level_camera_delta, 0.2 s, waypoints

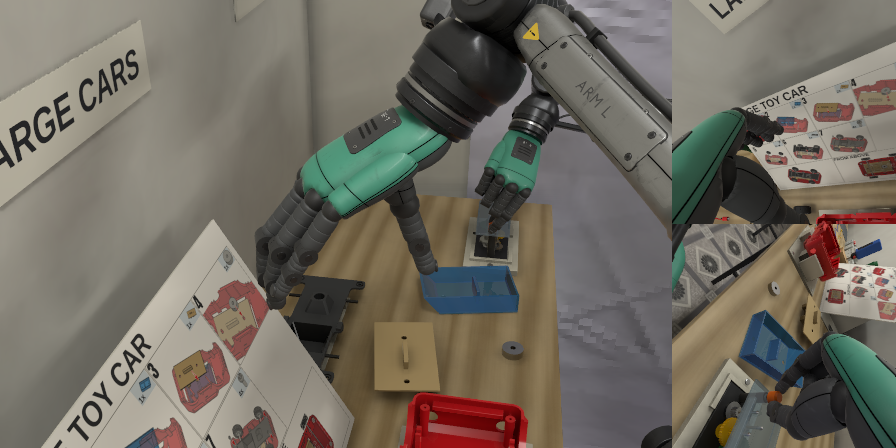R 229 577 1007, -38 92 6, -22 -3 -97, 3, tips 16 34 124, 16 59 126, 7 45 65, -10 43 58, -22 41 53. L 3 314 481, 0 100 0, 99 0 15, 96, tips 15 12 123, 21 -106 124, 4 -106 125, -13 -107 122, -28 -104 102. Base. Camera 654, -1 50 87, 100 3 0

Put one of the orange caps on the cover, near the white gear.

R500502500500500500498t501508498i501493498m500500500r500499500l501499501 L500500500500500500500 B500500500
